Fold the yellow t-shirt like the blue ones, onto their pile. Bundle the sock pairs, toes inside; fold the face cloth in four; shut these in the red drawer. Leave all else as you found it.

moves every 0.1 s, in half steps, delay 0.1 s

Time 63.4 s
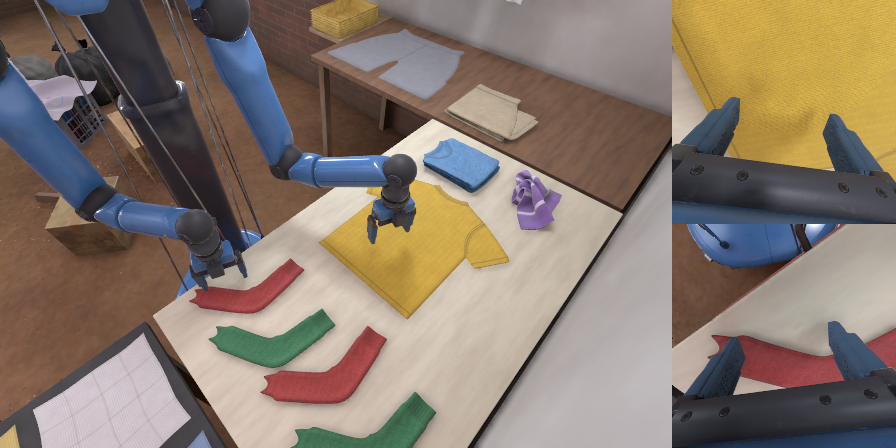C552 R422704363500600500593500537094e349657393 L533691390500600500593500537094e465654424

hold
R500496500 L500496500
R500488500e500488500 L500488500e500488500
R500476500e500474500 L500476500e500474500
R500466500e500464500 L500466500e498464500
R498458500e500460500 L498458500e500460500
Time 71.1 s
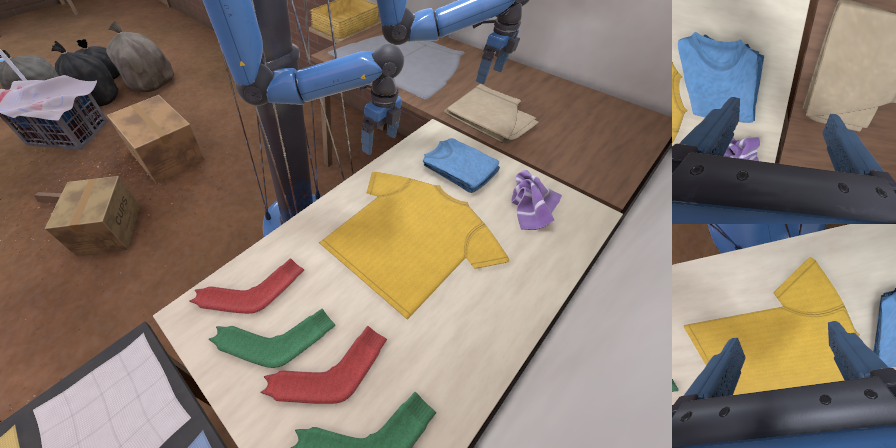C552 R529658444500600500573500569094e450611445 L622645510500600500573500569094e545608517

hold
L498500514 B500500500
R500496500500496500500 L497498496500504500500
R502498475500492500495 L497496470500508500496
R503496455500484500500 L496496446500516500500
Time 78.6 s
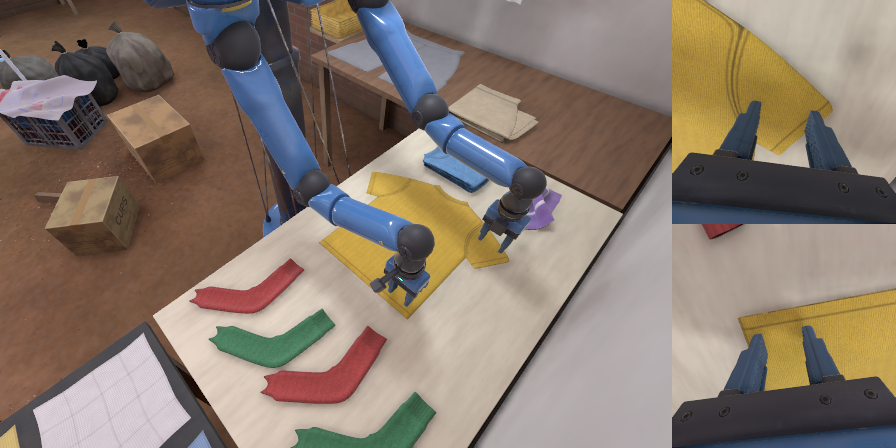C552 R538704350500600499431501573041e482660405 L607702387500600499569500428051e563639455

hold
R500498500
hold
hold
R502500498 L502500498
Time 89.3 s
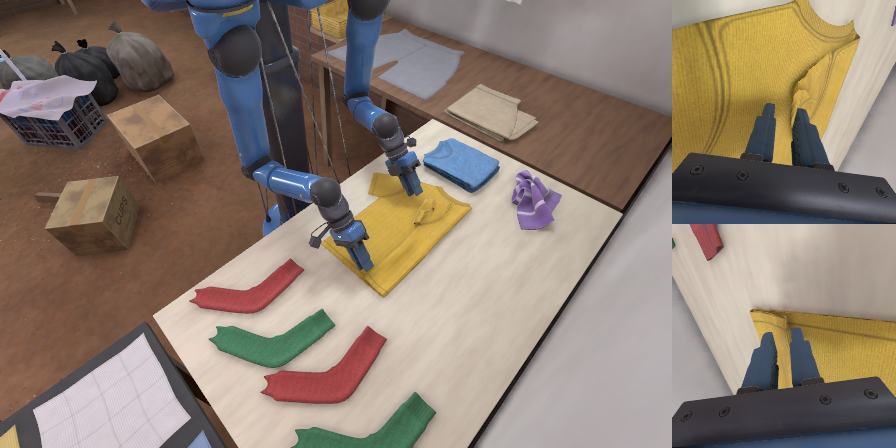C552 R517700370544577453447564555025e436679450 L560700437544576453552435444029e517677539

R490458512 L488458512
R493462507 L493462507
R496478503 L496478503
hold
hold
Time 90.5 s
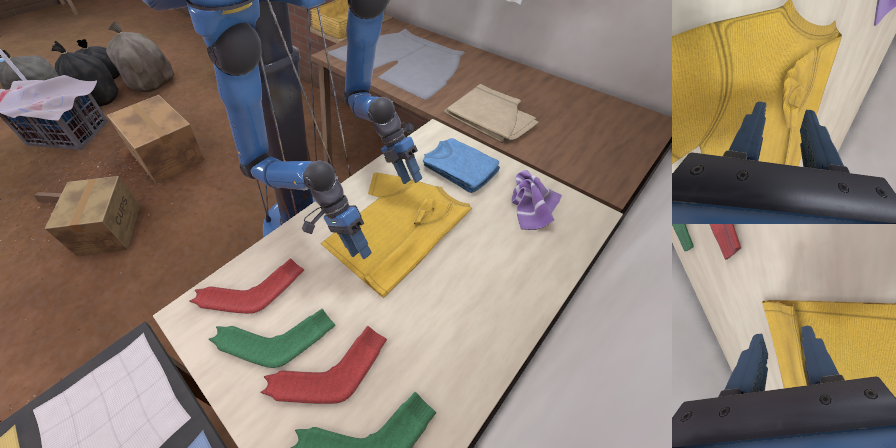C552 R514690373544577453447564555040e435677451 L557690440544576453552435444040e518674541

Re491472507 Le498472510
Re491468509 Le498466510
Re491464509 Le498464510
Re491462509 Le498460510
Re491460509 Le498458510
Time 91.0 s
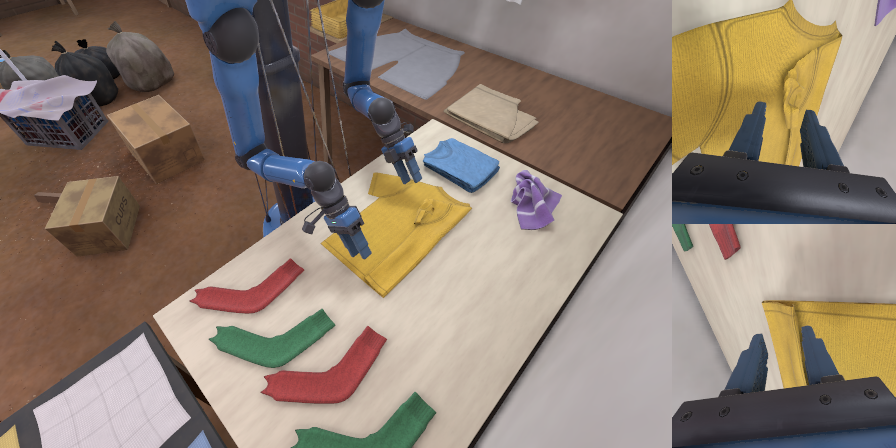C552 R514690373544577453447564555040e433670453 L557690440544576453552435444040e517667543

Re491458507 Le499458508
Re493458507 Le499458506
Re493458507 Le499458506
Re495458505 Le499458504
Re497458505 Le500458502
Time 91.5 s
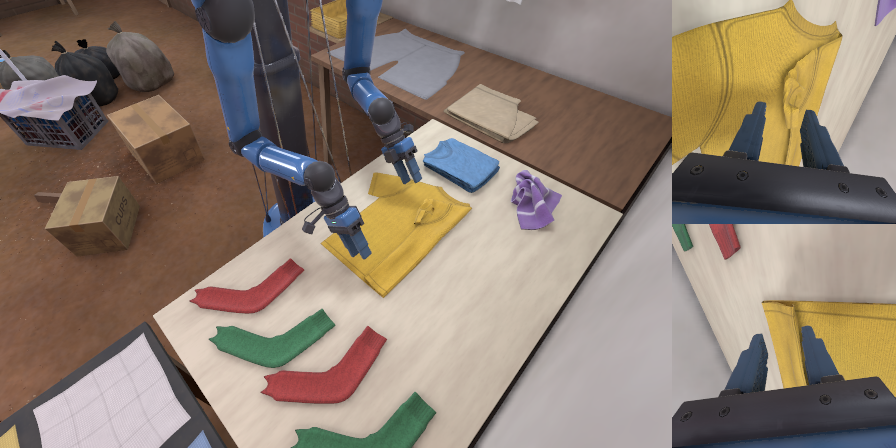C552 R514690373544577453447564555040e431658455 L557690440544576453552435444040e517655545

Re496460503 Le500460502
Re498460502 Le500460500
Re498460502 Le500460500
R500498500e500460502 Le500460498
Re500460500 Le502460498
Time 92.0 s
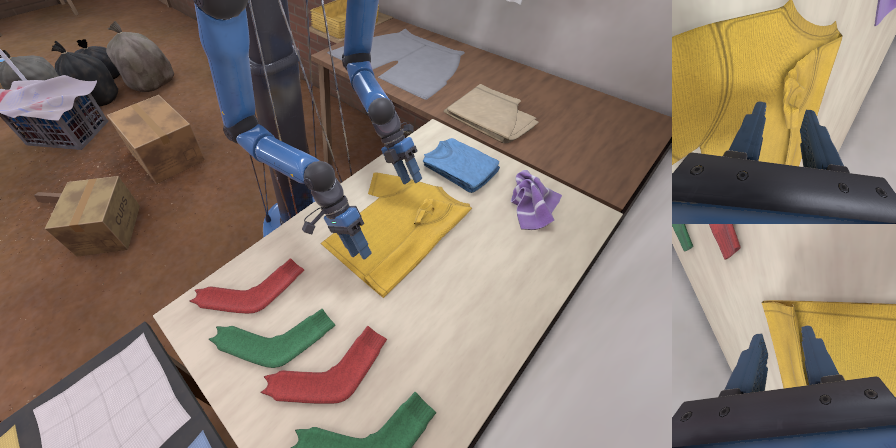C552 R514690373544577453447564555040e431647456 L557690440544576453552435444040e517644546

Re500464500 L500498500e501464496
Re502470500 Le501472496
Re502478500 Le502478498
R500498500e502482500 L500498500e502482498
Re500486500 Le502488498
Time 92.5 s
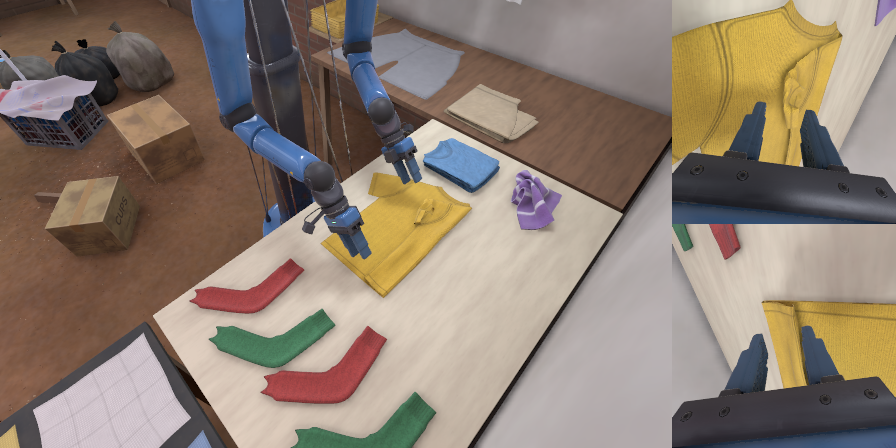C552 R514690373544577453447564555040e431638455 L557690440544576453552435444040e517635545

R500496500
hold
hold
hold
R496500503502500502500 L504500497502500502497
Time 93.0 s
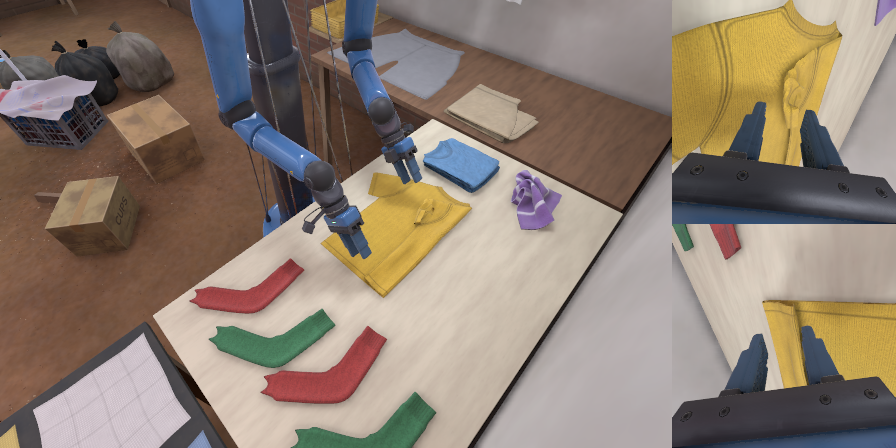C552 R514690373544577453447564555040e431636455 L557690440544576453552435444040e517633545

R495502507505500503500 L507500493505500503493
R490504512509500507500 L512502484507500507500
R486506514514500512500 L517508477510498511486
R482508517517500516500 L522510472514498512500
R479508521517500518500 L524512472516500514494
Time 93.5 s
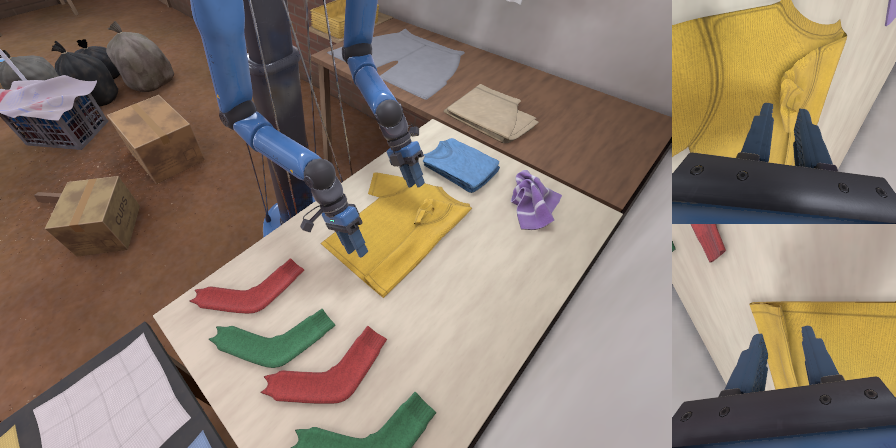C552 R511691375538583460443555560040e431636455 L561692436540582458556443441026e516635539

R479508523519500517500 L524514472517500516500
R479508523519500517497 L522516472517500516493
R477508524519500517500 L522516470515500516500
R477506524519500517500 L524516470514500514495
R477506522519500519500 L526516470514500514500
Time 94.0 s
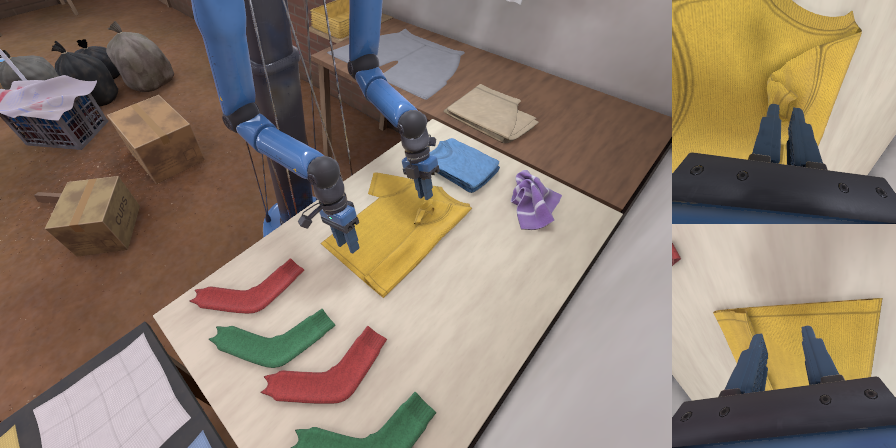C552 R505694382523594476435534568040e434637453 L567696427527592472563461433007e521638520

R479508521519500519500 L527518467514500514493
R479508523519500517500 L524522472514498514500
R479506523519500517500 L517524479514498512500
R481504521517500516500 L507526491509500507500
R483504519514500514500 L500526500
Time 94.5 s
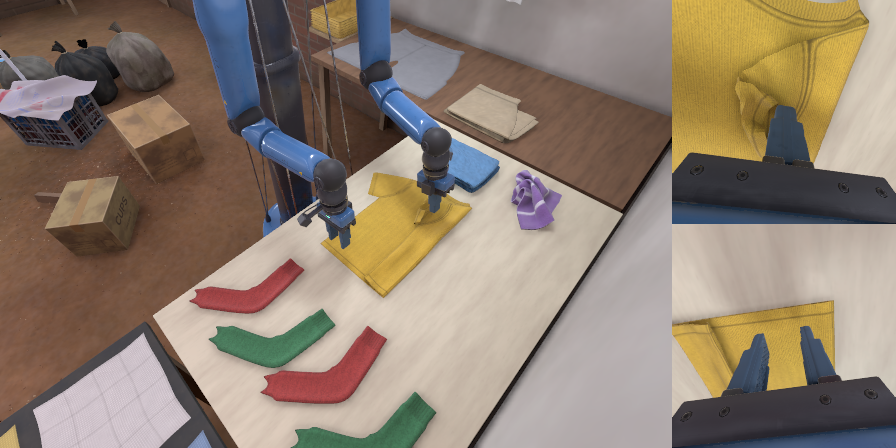C552 R499696388507600493432510572037e438637449 L573702420515598485568478430000e529636502

R486502514510500511500 L497520505
R493500507507500505500 L496512503500500500500
R496500503
L500502500
R500500500
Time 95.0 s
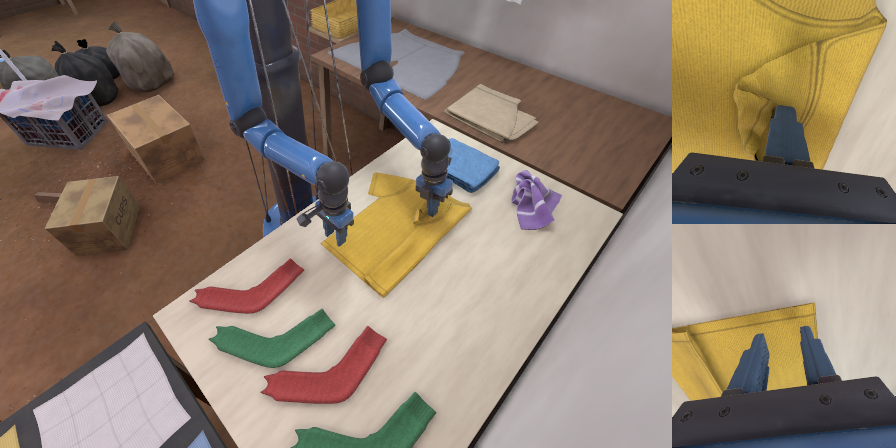C552 R496696391501600501431500573037e440638447 L573707421515598485568479429000e530636500

hold
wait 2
L496500503
L493500509
L488500516
L483500523
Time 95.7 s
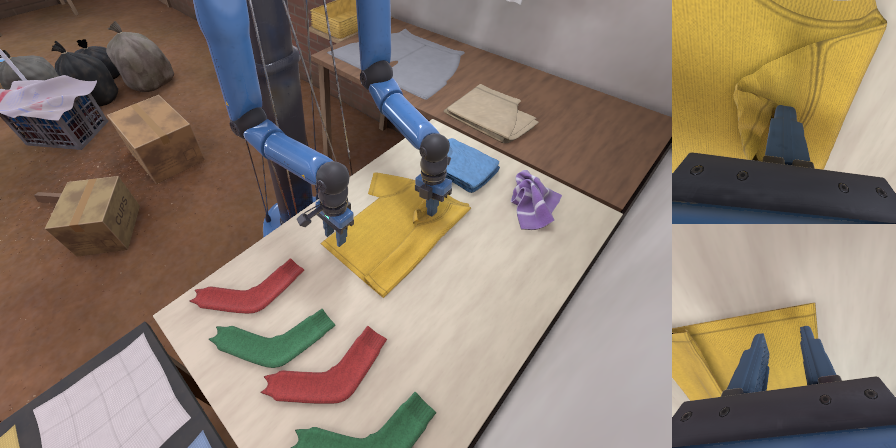C552 R497696391501600500431500573037e440638447 L572707421515598485568479429000e529636501

L480500529
L477500534
L475500532
L475500532
L477500532
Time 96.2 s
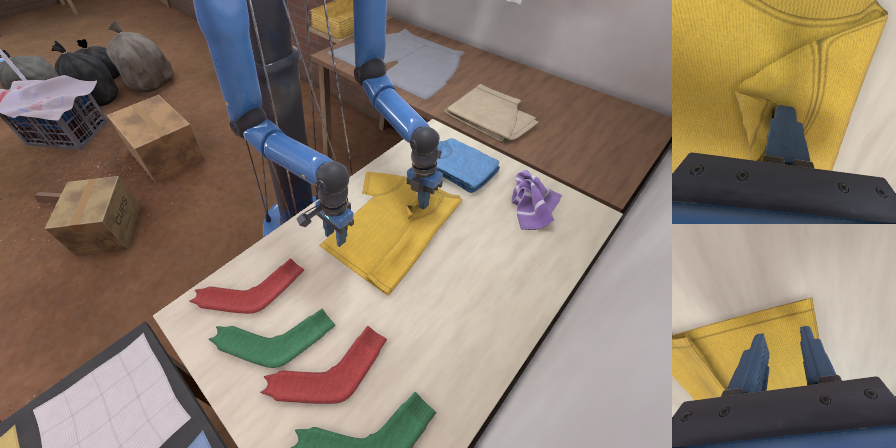C552 R497696391501600500431500573037e440638447 L566707429515598485568479429000e525637510

L477498532
L475494532
L477490532500500502510
L478482528503500506509
L480476525507500507514
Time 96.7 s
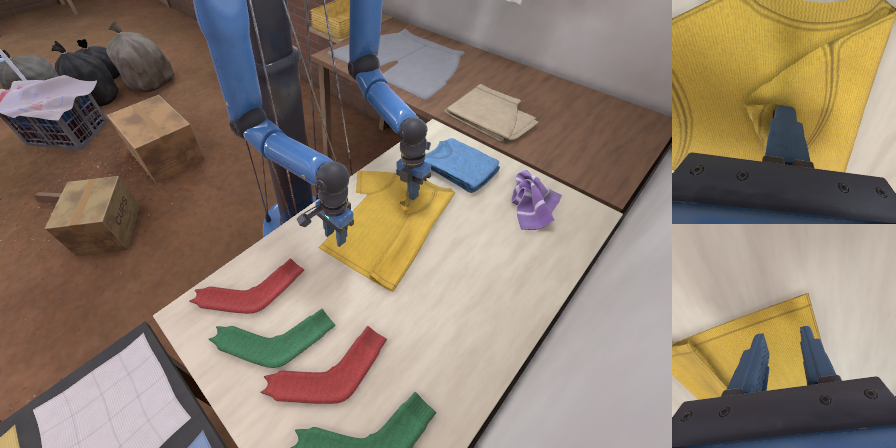C552 R497696391501600500431500573037e440638447 L560705438514598485568480429000e521638520

L481470523509500507500
L481466523509500507511
L481470523507500507500
L480478525507500507517
L476486528507500507500
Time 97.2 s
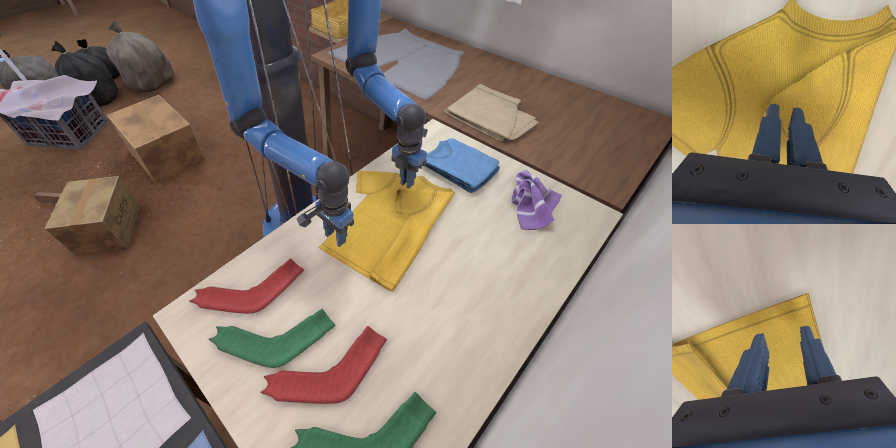C552 R497696391501600500431500573037e440638447 L554697445508599492569489428021e519637524

L476490528505500505505
L474492528505500503500
L472494529505500503505
L472494529503500506500
L472496531503500506504
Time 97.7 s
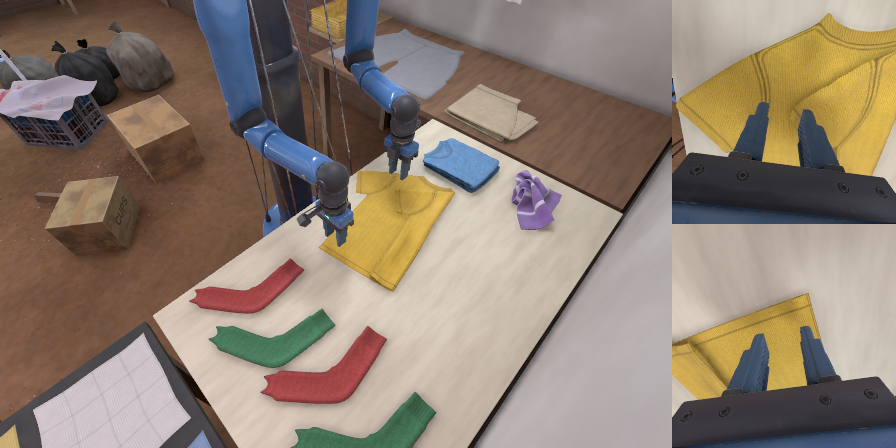C552 R497696391501600500431500573037e440638447 L547694453504600497569495428035e517637530

L474498530505500503500
L476498526
L483498519502500502500
L490500512
L495500505500500502500
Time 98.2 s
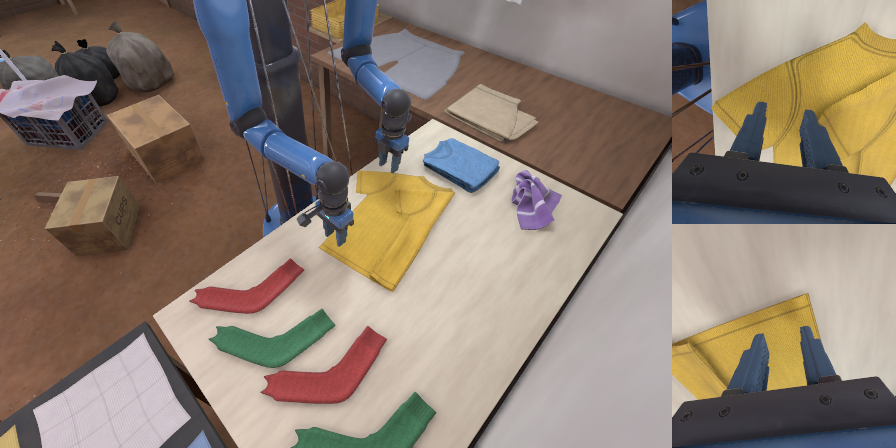C552 R497696391501600500431500573037e440638447 L540693461501600500569499428039e516635537

hold
hold
L496500501
R498500500500498500500 L490502502500498500500
R496504501500494500500 L483506505500494500500
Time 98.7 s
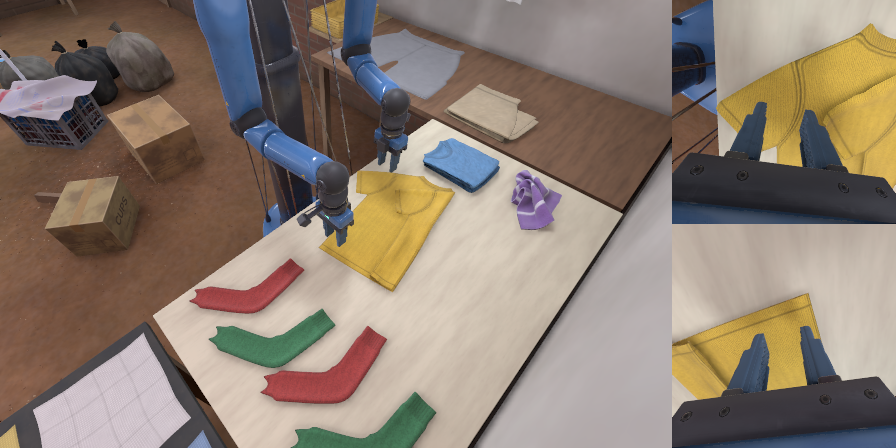C552 R497696391501600500431500573037e440638447 L539693461500600500569500428039e516635537

R494506501500492500500 L477508508500492500500
R494508503500490500500 L471512509500490500500
R494510503500490500500 L469514507500490500500
R494514501500490500500 L469518509500490500500
R494516501500490500500 L471520509500490500500
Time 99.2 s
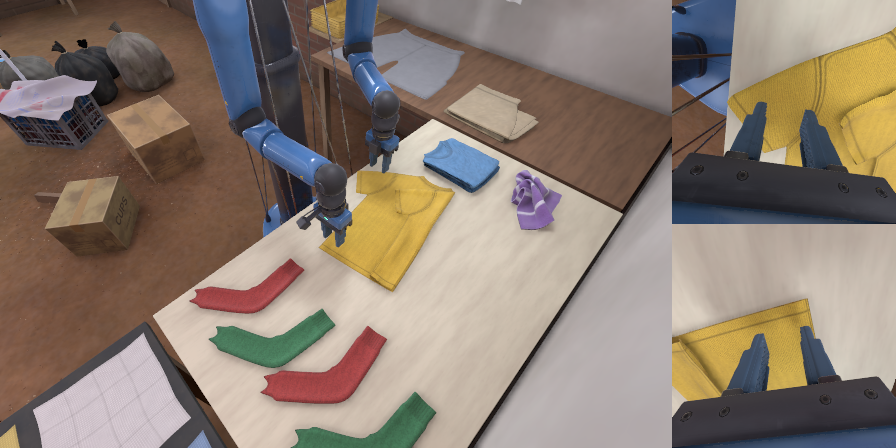C552 R495698391501600501426500567037e439637448 L533696463500600500575500433039e517634541

R494516501500490500500 L475520506500488500500
R494518501498490500500 L475520506500490502500
R494520503498492500500 L477524506500494502500
R496520503500494500500 L479526507500496500500
R496522501 L484526504
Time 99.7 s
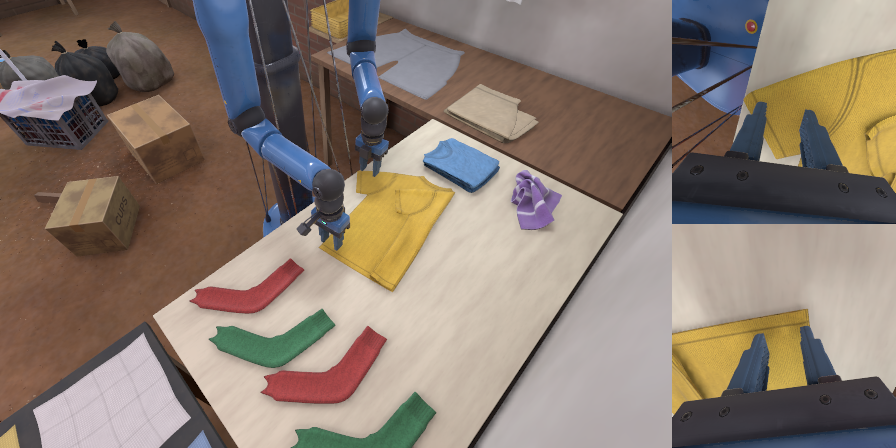C552 R494703392500600500420500560037e438637449 L525703465500600501580500440039e520634544

R498522500 L492524501
R500516500 L498516500
R500510500 L500510500
R500506500500500500497 L500504500500500500497
hold
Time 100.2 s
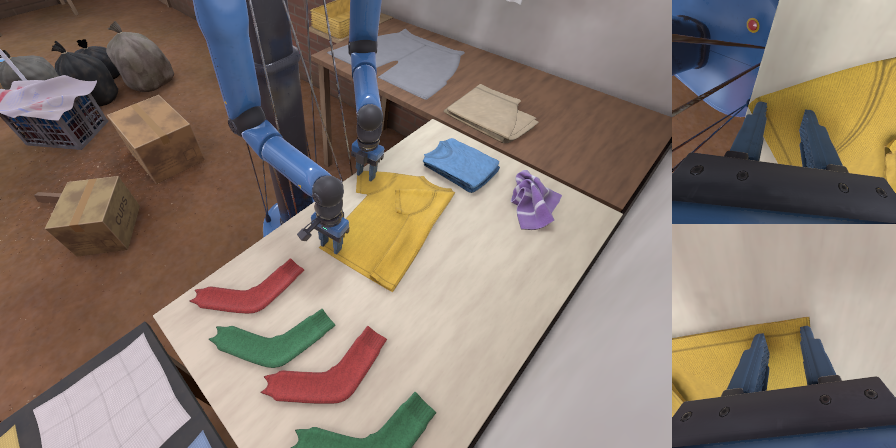C552 R493708392500600500419500559037e438637448 L523708466500600501581500441039e521634544

L500502500
R500504500500500500496
R500504500500500500509
hold
hold
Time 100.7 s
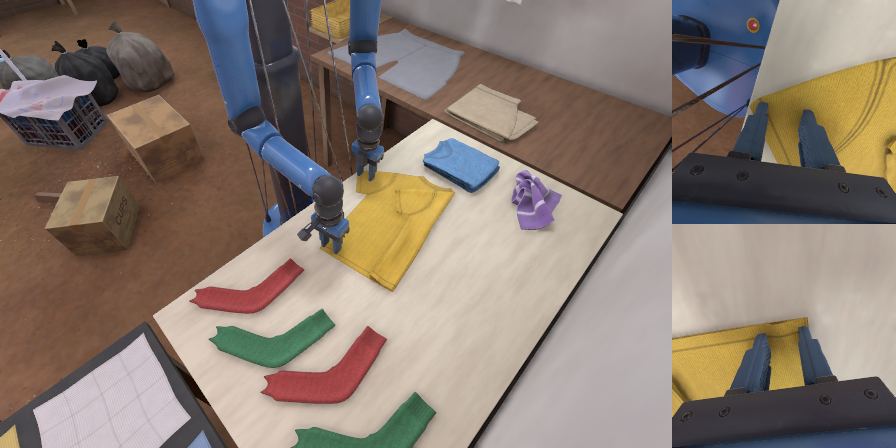C552 R493708392501600500419501559033e438637449 L523708466500600501581500441036e521634544

R500504500502500502495 L502502498500500500497
R502504500502500502490 L504502497500500500490
R504504497500500500490 L506502497
R504504497500500500490 L506502497
R504504497 L506502497
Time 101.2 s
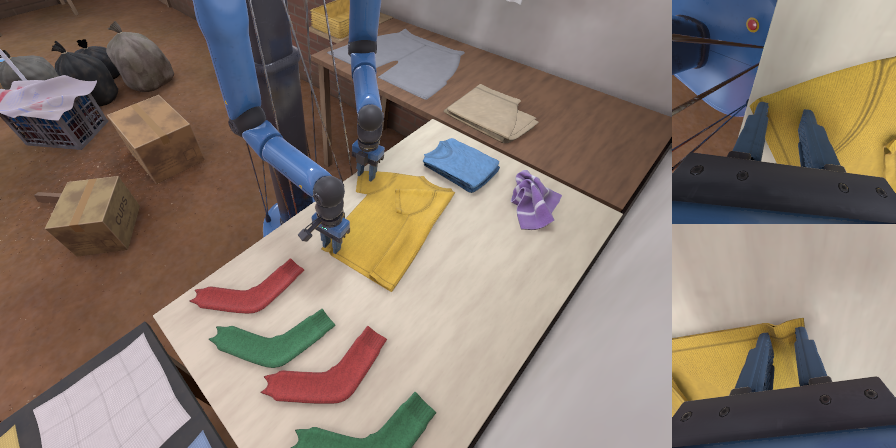C552 R494708391500600500419500559026e439637448 L524708465500600500581500441031e521634543

R504504497500500500493 L505502495500500500493
R504504497
R506504497500500500490 L504502497500500500497
R504504497 L506502497
R504502497502500500497 L505502495500500500495
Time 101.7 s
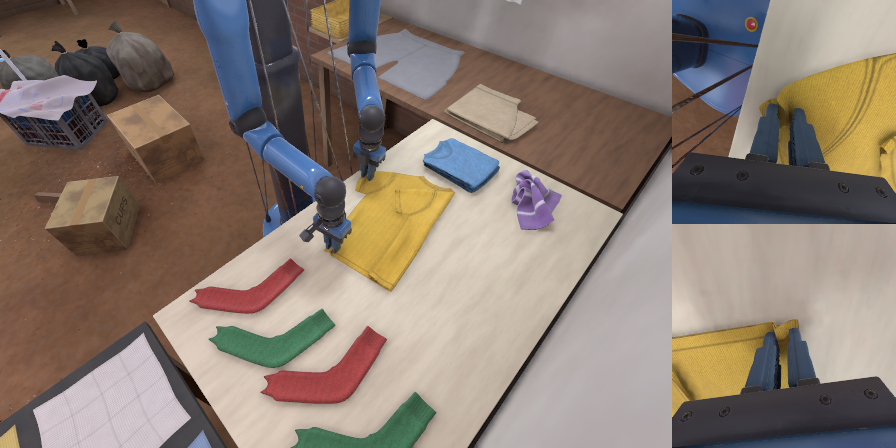C552 R495708391500600500419500559014e439637447 L525708465500600500581500441016e521634543

R504504497 L505502495
R504504497500502500497 L506502497500500500497
R505504495 L504502497
L504502497
hold
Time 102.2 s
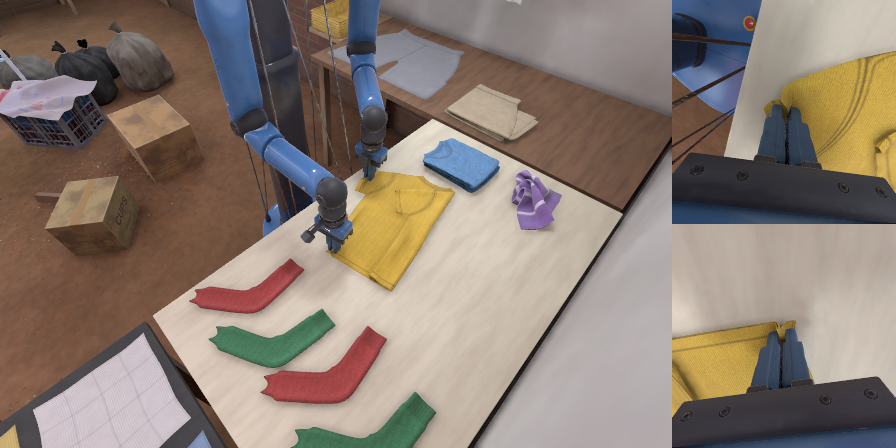C552 R496708390500600500419500559007e440638446 L526708464500600500581500441007e520634542

hold
R502504500500500500495 L502502500500500500495
hold
L500502500
hold
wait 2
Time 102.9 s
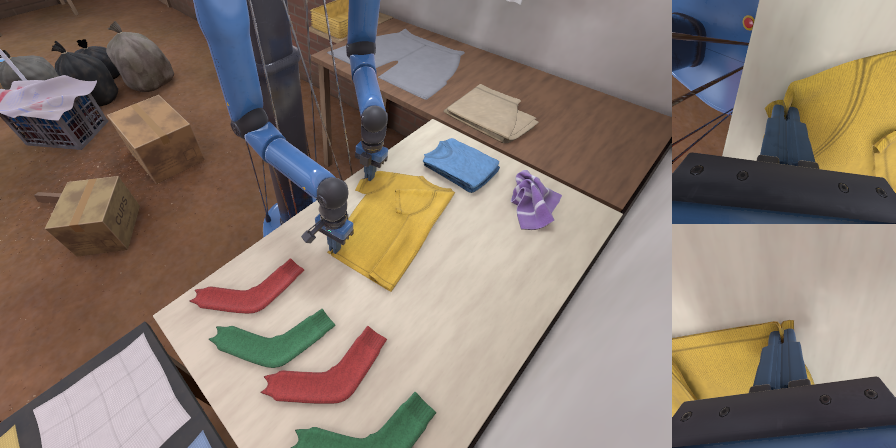C552 R496708390500600500419501559003e441638446 L526708463500600500581500441004e520634542

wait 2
R500502500502500502500 L502496500
R500498500503500504500 L502488500502500502500
R502494498505500505500 L504478497505500503500
R504490497505500507500 L507468493505500505500
R504488497505500509500 L513462490505500505500
R504486497507500509500 L518458487505500505500
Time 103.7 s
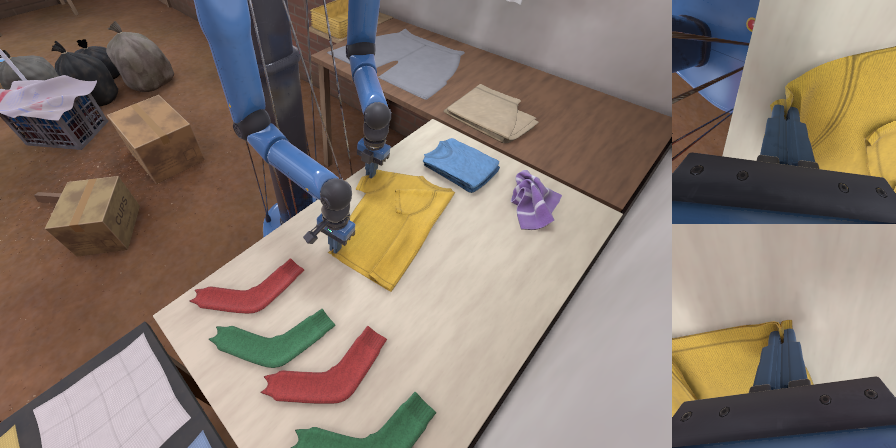C552 R497707389497600503419496559003e443638444 L527703463497600502581503441004e519635540

R507484495507500509500 L524460484505500507500
R507486495508500511500 L527466480505500507500
R509488493507500509500 L531470477505500505500
R509488493505500509500 L533472477505500505500
R509490493505500509500 L535478474505500505500
